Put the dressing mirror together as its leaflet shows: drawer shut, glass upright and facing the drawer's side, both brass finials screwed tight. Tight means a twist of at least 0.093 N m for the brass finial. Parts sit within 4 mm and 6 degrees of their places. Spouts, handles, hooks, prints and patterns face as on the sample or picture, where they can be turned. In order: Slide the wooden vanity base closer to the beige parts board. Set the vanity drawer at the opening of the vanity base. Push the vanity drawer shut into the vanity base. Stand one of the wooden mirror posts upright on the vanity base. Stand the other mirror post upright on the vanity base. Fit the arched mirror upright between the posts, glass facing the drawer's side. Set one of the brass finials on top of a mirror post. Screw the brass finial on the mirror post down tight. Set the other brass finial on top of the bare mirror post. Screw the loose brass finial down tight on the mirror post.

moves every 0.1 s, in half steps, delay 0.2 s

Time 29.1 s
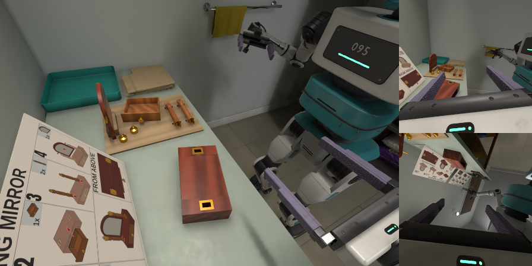C545 R563575448485507401598516486128e642597501 L551573307459507591587475542128e643596274

hold
B503500506
B509500520
R498500498 B517501538
L499502496 B523501551
B525501556
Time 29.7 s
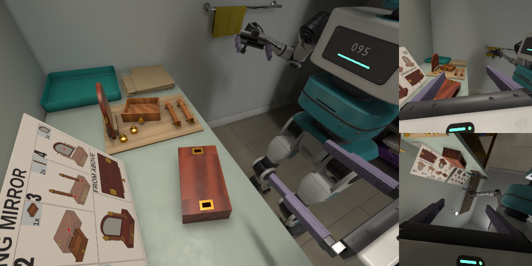C545 R557575442491507401598516492128e632597499 L553573300453507588585475547128e646596272

B524501553
R500500500 B519501542
B511500525
hold
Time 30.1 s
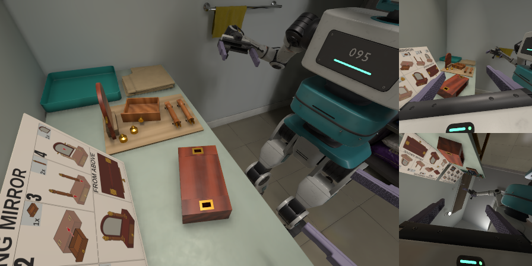C545 R541575422507507401598515508128e606597491 L559573281440507580576475560128e656596269

R502500505 L500498504
hold
R500500500
L500500500
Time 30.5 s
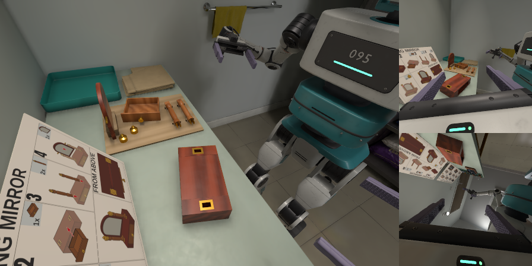C545 R540575421509507401598516510128e604597490 L560573280439507579575475561128e657596269

hold
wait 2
R492514490507502494460 L492512503496498498460
R483532475516506490460 L480528504491496496460
R473560454527510484460 L464552507484494492460
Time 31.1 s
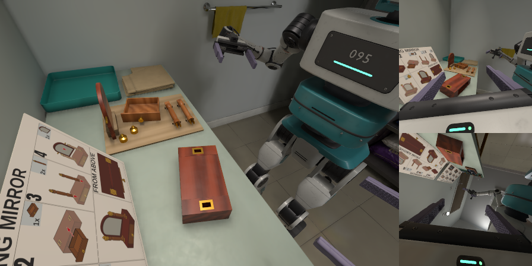C545 R539575420508507401598515509128e604596490 L560573280439507579575475561128e657596269

R463584441536514479500 L448574511478492490500
R462598434542516482460 L439588512474490486460
R463602432542516486460e455462530 L437594513472488485460
R458600434537518495460e442462526 L437594513471488487460
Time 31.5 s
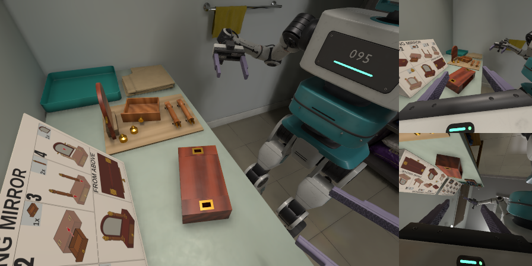C545 R533590409503529404600500503078e599592495 L551587282436522574570479568083e654596270

R449596434534518503460 L435594512469488486460
R438588434528520506472 L436594510470486484465
R430578432523522508500 L439592509472486485500
R432568433517522506500e397482485 L443584509473488487500
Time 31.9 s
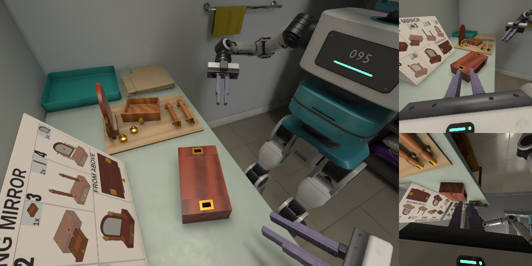C545 R523612394493554416600498491000e582584499 L536608285434545560562488577004e647597272

R439556436513522501500e407502468 L448574507476490489500
R454540448508520497500e435520463 L463558505482492492500
R471526462504516495500e463528465 L476536504487494494500
R488514479 L488518501
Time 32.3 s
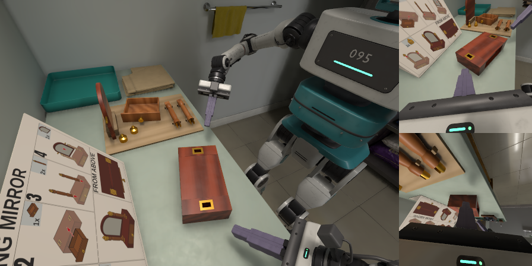C545 R510626380480563425597502476000e562584493 L524625287435561545555497583000e639598274

R494504493
L500500500
hold
R501500498
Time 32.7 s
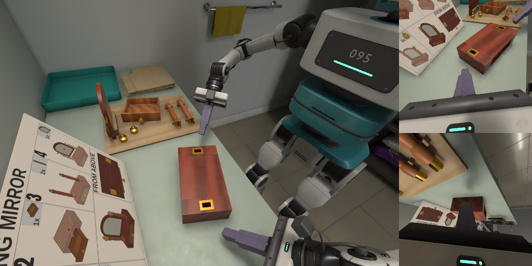C545 R507629376477564427596500471000e560587490 L522629287435564541554500584000e638598275

R499506488 L494506508
R497514479 L486514516
R493520468500502500500 L478522523498500499500
R494524462 L474524528
R494522460 L476522528
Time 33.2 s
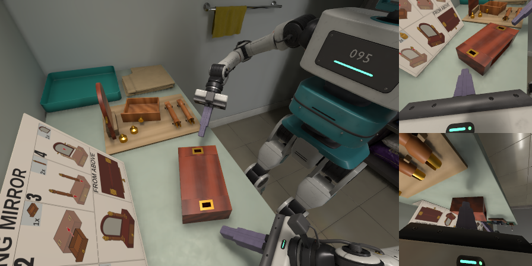C545 R506631372477564427596500470000e559592486 L520631290435564541554500584000e636599277

R495518464 L480520524e482512520
R498512471 L485512524
R499506478 L493506521
R502502481 L496502518
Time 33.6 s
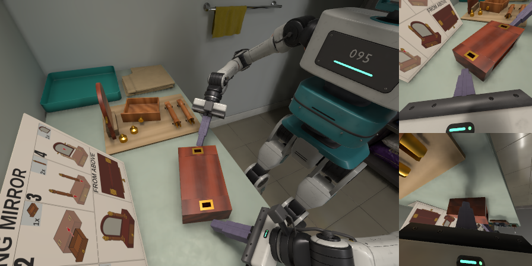C545 R505636364477564427595500470000e557599478 L515636296435564541554500584000e632601281

R501502483 L498502519
R488502488498496499500 L493502525503498499500
R474498494496490498500 L486502531503494499500
R456498504498484499500 L478502543502488501500
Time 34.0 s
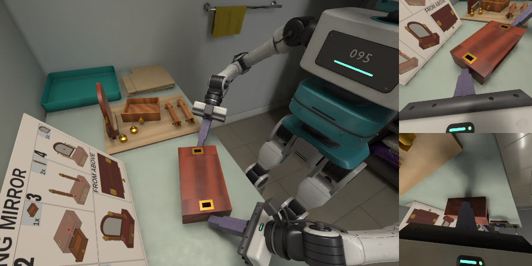C545 R505637362477565428595501470000e556600476 L514636297435565539552501585000e632602281

R439498512498480499500 L471502553502486501500
R429496515497480501500 L467502562504486500500
R428496513496480500500 L465500561504484500500
R430494509496480500500 L465500561504484502500
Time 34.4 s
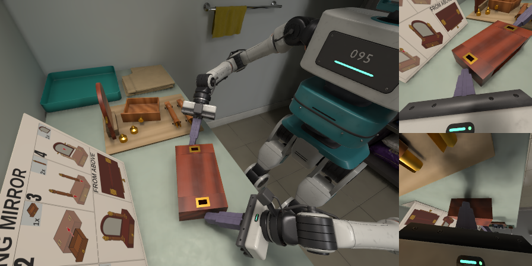C545 R494637365486566426598500482000e548595474 L510636301430565530541502591000e630604285

R432492508496480500500 L466498559504484502500
R446492503496482500500 L470498555504488502500
R459492498496486500500 L476496546505492503500
R478492496496492500500 L486496531505496503500
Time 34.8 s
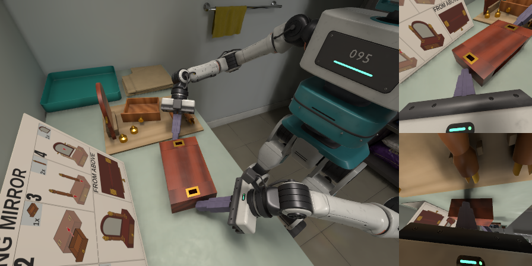C545 R478637370498566425600500497000e539594464 L503637310427565519526502596000e626607292

R493498501 L493496521
R494498508 L502496505
R489498519 L510496489
R491498520 L509496485
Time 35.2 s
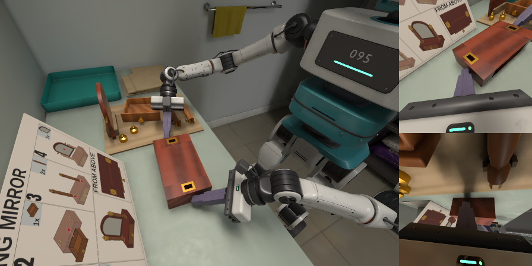C545 R473637371502565424600500502000e536593461 L502637312426565516522501597000e625608294

hold
R499500502 L501500498
hold
L501500498
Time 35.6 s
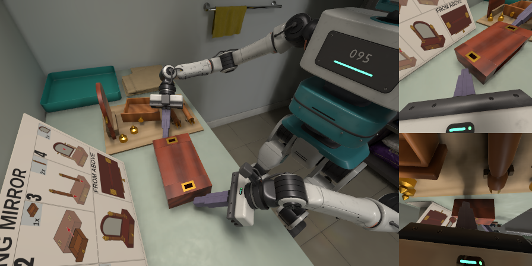C545 R472636374502564423600500502000e536592462 L503636310425564518524500597000e627608292

R499492511 L511492496
R497482525 L522482490
R495470540502500501500 L537464486503500497500
R493462552506500501520 L548448483507498494500
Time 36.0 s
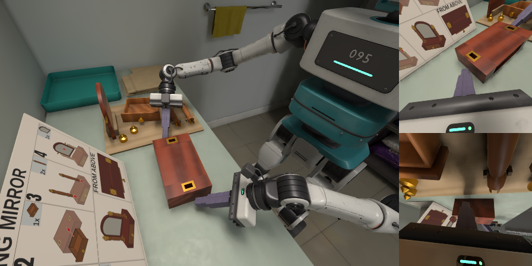C545 R471634377501564423600500502000e537591464 L505634309425564518524500597000e629608291

R488466554517498501500 L543438484520492490500
R483476547530498501500 L529432489536484479500e484484488
R480484539542498500500 L514440498551478471500
R478490538552498502500 L506452507560476466500
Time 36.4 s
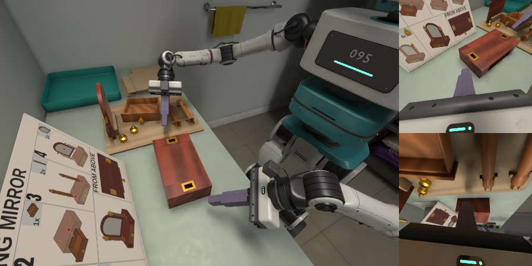C545 R469627388501574432600500502000e534584468 L514621306430567523516483597000e631605286

R480490539556498504500 L504468511564476461500
R483488541556498502500 L505478513564476461500
R483488545558498503500 L505476513562478462500
R483488547558498503500 L507468510557480463500
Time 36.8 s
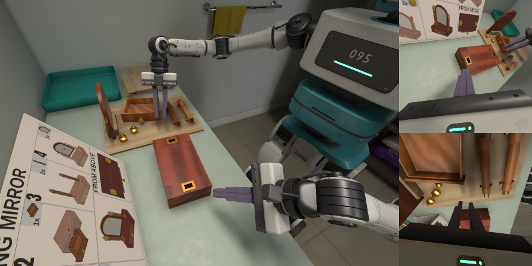C545 R464625397501595468600500504020e525575460 L516613308443569545488439578000e621600287

R481490546556498502500 L506468505545484470500
R479494545556498504500 L505478504527488480500
R480500544554498503500 L502490501513494491500
R481508540547498502500 L500496500e495502506
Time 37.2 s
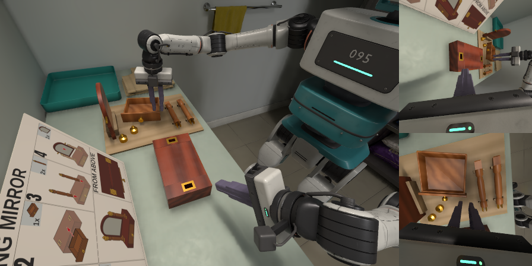C545 R460623407499599511600500506020e518568446 L517607310451562561463422550000e616596287

R486516531532498502500 L500500500500500500500
R492520523517498501500
R496514514508498502500
hold
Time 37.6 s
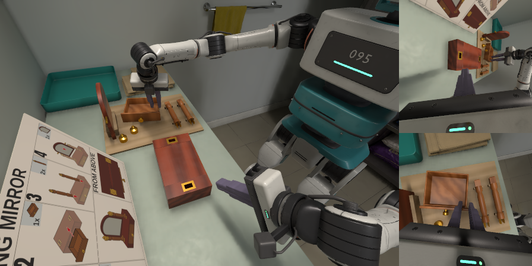C545 R457625415498593536600499507020e517567437 L517606310452562562462421548000e615597288

R501502498
hold
hold
R504502502500494500500
R509502504500488500500
